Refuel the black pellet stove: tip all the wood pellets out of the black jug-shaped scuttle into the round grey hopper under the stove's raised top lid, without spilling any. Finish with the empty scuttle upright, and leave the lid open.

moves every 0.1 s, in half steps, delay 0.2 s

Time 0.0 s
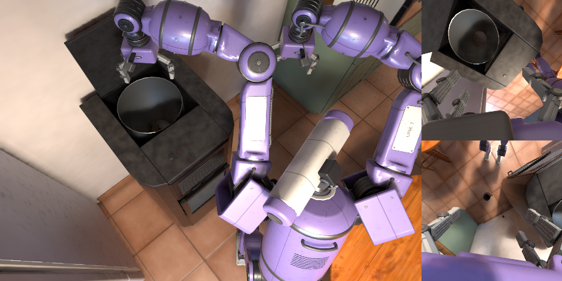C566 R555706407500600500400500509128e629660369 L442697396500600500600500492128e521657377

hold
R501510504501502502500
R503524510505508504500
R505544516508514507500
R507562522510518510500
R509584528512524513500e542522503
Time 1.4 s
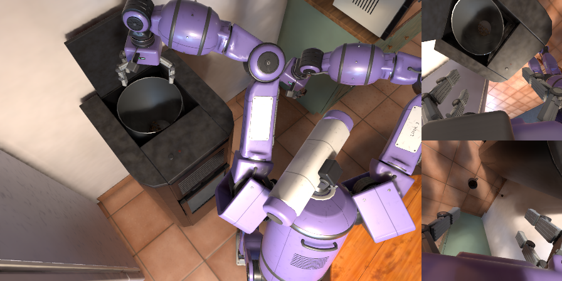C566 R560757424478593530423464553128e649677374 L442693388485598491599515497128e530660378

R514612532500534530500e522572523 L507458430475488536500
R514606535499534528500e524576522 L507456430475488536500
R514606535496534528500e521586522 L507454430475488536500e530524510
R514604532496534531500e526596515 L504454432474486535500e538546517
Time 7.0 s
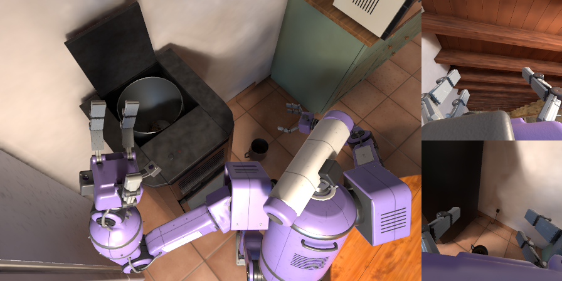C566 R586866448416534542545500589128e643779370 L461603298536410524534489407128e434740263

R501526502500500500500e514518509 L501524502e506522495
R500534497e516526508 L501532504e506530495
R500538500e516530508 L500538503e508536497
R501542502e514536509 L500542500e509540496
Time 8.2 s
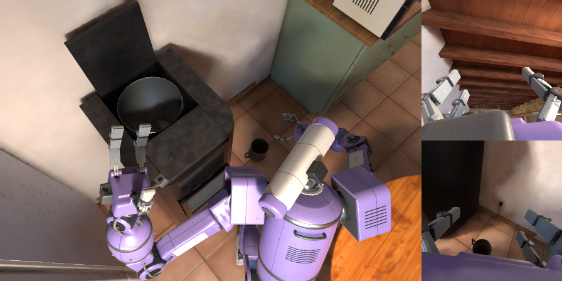C566 R587892448416534542545500589128e649801374 L461628299535410525534488407128e439763259

R500542503e506540505 L500542500e508540497
R498544501e505540504 L500544500e509542496
R500546500e505540504 L500546500e509542496
R502546499e505542504 L500546500e509542496
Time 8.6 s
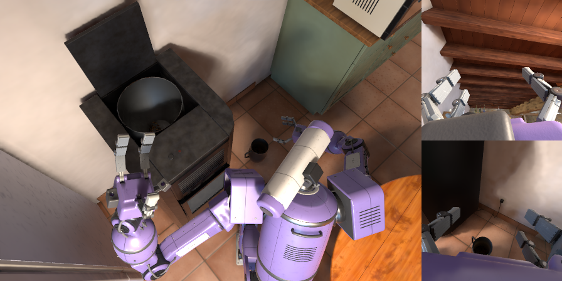C566 R586903448416534542545501589128e651812376 L461639299535410525534488407128e441775258

R503542500e508538504 L500542500e508540497
R501542502e506540505 L500542500e508540497
R498542501e508538507 L500542500e508540497
R497546500e508542507 L501544502e510542497
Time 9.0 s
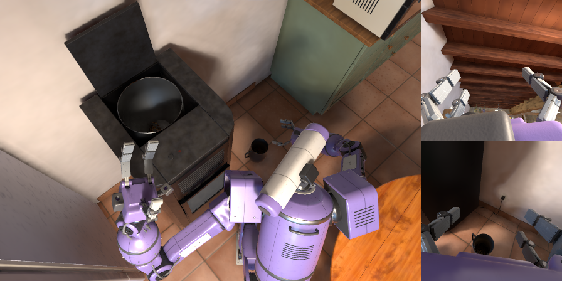C566 R587912448416534542545501589128e651819377 L461647299535410525534488407128e442782258

R500546500e509542506 L501546502e510542497
R502544499e512540506 L500542500e510540497
R501542502e512540506 L500542500e510540497
R500546503e509542506 L500546500e512542496
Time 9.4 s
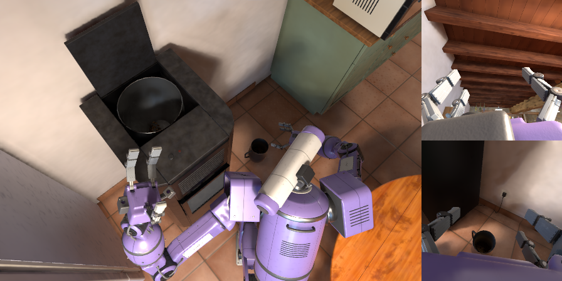C566 R587923448416534542545501589128e654831378 L461658299535410525534488407128e445793257

R500544500e513540508 L498544501e512540499
R502542499e516540508 L498542501e512540499
R500544500e515542506 L501542502e512540499
R498544501e513542508 L500544500e513540498
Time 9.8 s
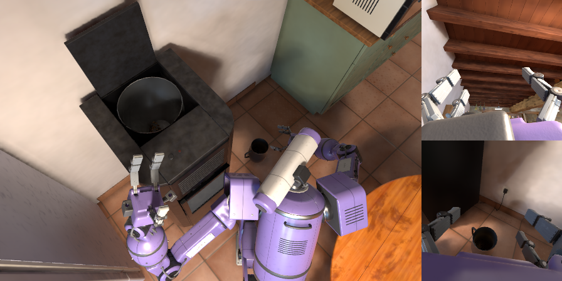C566 R587931448416534542545500589128e655838380 L461667300535410525534488407128e447800256

R501542502e516540508 L500542500e513540498
R501544502e515542506 L500544500e514542499
R500544500e515542506 L502544499e514540499
R500542500e516540508 L499542498e514540499
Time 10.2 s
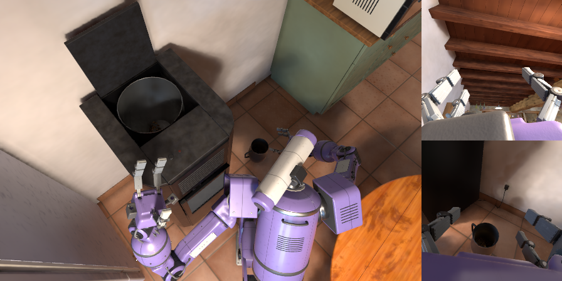C566 R587941448416534542545500589128e659847382 L461676300535410525535488407128e450809256

R500542500e516540508 L499542498e514538499
R500542500e515542506 L502544499e514540499
R498538501e515540506 L502542499e514538499
R500538500e515540506 L499540498e514536499
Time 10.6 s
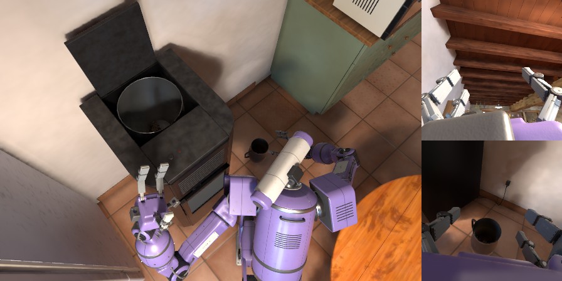C566 R587950448416534542545501589128e662857383 L461686299535410525535488407128e454818255

R501538502e515538506 L499538498e516534498
R500538500e515540506 L500538497e518534497
R500534500e516536505 L500536497e518532497
R501528502e518532504 L500530497e514526499
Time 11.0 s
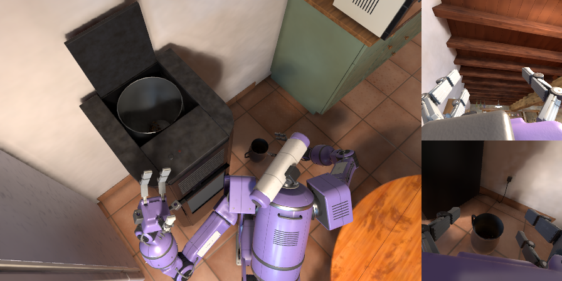C566 R587960448416534542545501589128e666868385 L461696299535410525534488407128e458828255

R500520503e514526505 L500524497e513520498
R500516500e507518502 L500520497503500500500e512514496
R500512500e501512502 L498514497e511506494
Re500506500
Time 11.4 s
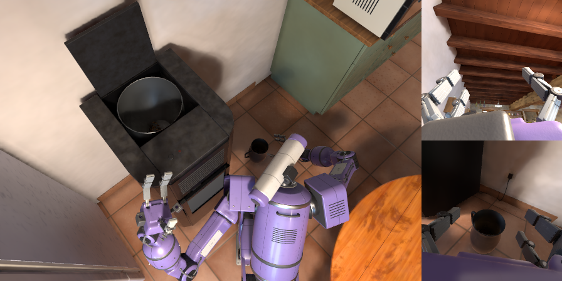C566 R587965448416534542545500589128e669874386 L461701298535410524535488407128e462833254

hold
hold
hold
R499506498 L501504502e511500492
R499518498e501518502 L501516504e528498484
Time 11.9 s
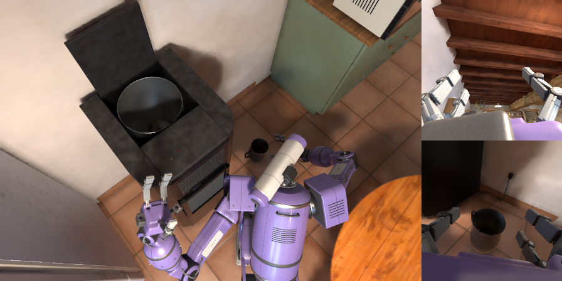C566 R587965449416534542545500589128e669874386 L461702298535410524535489407128e463833254

R500534500e504532502 L501532504e538508481
R500542500e504540502 L500540503e540516483
R500536503e502536503 L500538497e535516486
R501524502e501524502 L501528494e530510487
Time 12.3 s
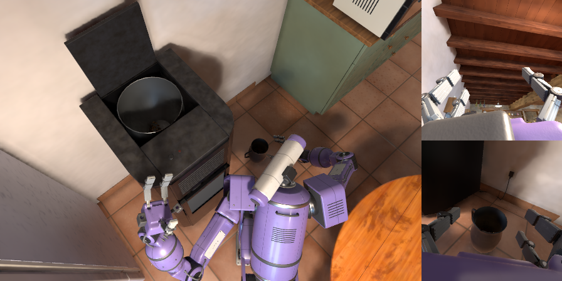C566 R587970448416534542545501589128e669878386 L461706298535410524534489407128e467834251

R500512500e499510498 L499514498e522498489
Re499502498
hold
L500500500
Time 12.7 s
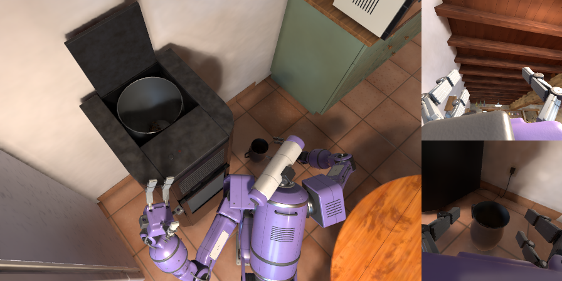C566 R587975448416534542545500589128e669884387 L461712298535410524535489407128e474836248

hold
R498504501
R490516507
R481532512
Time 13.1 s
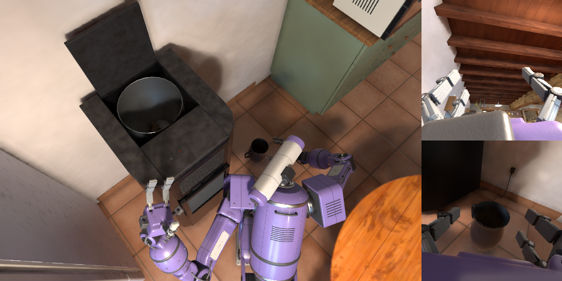C566 R587975448416534542545500589128e669884387 L461712298535410524535489407128e474836248

R472550519502502499500
R466558525
R462556526
R462548526
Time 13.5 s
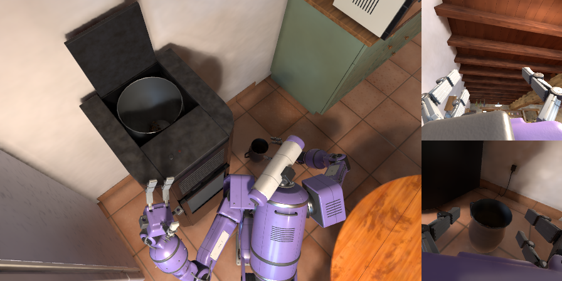C566 R582983452416534542545500589128e658893389 L461712298535410524535489407128e474836248

R461536522
R463526520
R466518518
R472514516
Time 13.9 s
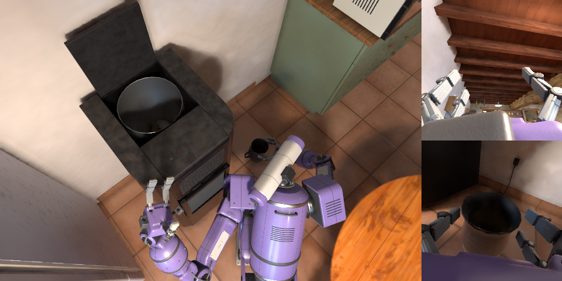C566 R573993457416534542545500589128e642901390 L461712298535410524535489407128e474836248

R476512515
R480510510
hold
R498502501
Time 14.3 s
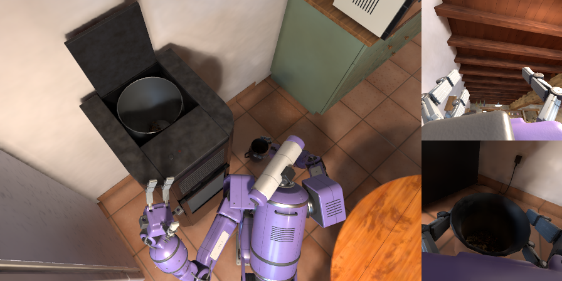C566 R567996460416534543545500589128e633904390 L461712298535410524535489407128e474836248

hold
R500500500500500500471
hold
hold
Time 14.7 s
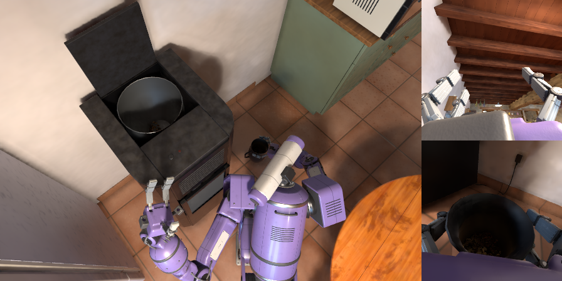C566 R566996461416534543546500589128e632904390 L461712298535410524535489407128e474836248

hold
hold
hold
hold
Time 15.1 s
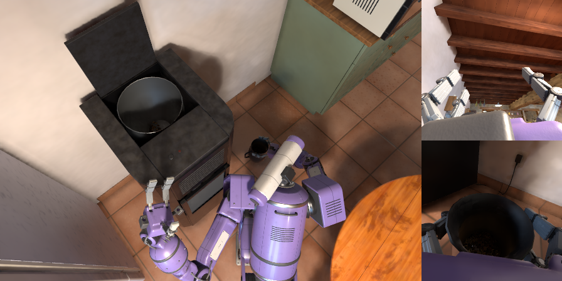C566 R567996461416534543545499589121e632904390 L461712298535410524535489407128e474836248

hold
R500480500
R502458499
R510426497497496502500
R522402493501492502500
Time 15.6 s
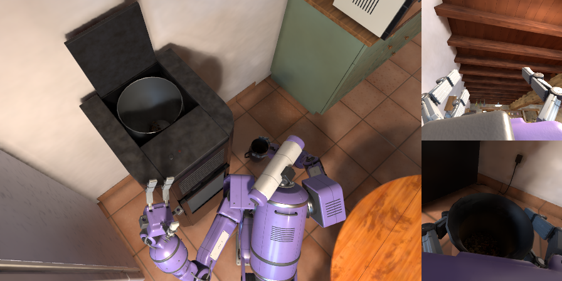C566 R567995460417535543546499589120e639901391 L461712298535410524535489407128e474836248

R531398492501490502500
R532402486501488502500
R532404483501488502500
R532406483501490502500
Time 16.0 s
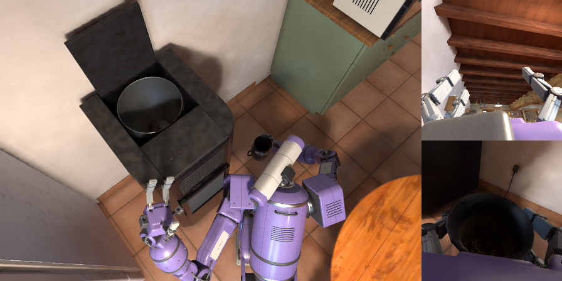C566 R572976458415535539542500591120e658884395 L461712298535410524535489407128e474836248

R525422486501492502500
R516442491501492502500
R509466496
R503484500
